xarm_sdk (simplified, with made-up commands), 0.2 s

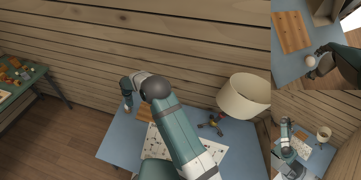R 508 411 906, 52 28 -80, -71 -39 -59, 73, tips 15 3 125, 24 90 126, 7 91 125. Base. Camera 12 198 1692, 60 20 -78, 32 -95 0
arm.set_servo_cartesian([507.6, 411.3, 906.2, -143.6, -0.2, -61.4])
arm.set_gripper_position(647)
arm.move_thumb(14.6, 2.5, 124.8)
arm.move_index(23.6, 90.4, 125.6)
arm.move_middle(6.7, 90.9, 125.4)
base.move(0.0, 0.0, 0.0)

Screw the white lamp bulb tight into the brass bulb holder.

arm.set_servo_cartesian([509.9, 426.2, 886.2, -143.1, -0.3, -53.9])
arm.set_gripper_position(645)
arm.move_thumb(14.6, 2.6, 124.9)
arm.move_index(23.6, 90.5, 125.6)
arm.move_middle(6.6, 90.9, 126.0)
